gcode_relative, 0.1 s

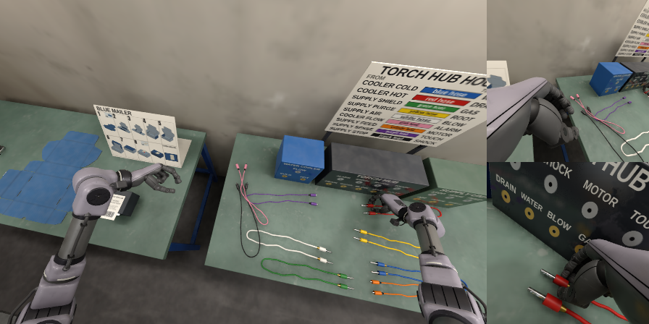R 409 -623 15, 4 14 -99, 100 -4 3, 15, tips 16 31 124, 22 61 125, 5 61 125, -11 40 66, -27 38 60. L 422 243 278, -29 -63 -72, -95 27 14, 23, tips 15 -28 124, 22 -66 125, 5 -66 125, -11 -40 66, -27 -38 59. Base. Head 0 64. Camera 222 0 873, 44 0 -90, 0 -100 0

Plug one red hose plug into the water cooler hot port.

T1 G91 G1 X0.0 Y0.0 Z0.0 A0.0 B0.0 C0.0 S7.2
T1 M100 (middle) 0.0 -1.1 0.5
T2 G91 G1 X0.0 Y0.0 Z0.0 A0.0 B0.0 C0.0 S23.1
